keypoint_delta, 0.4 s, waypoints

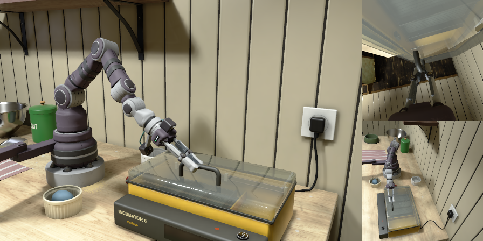R 26 252 635, 71 55 -43, 52 0 86, 9. Camera 405, 0 24 97, 100 0 0

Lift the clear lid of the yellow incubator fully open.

R520446535504493501494495485
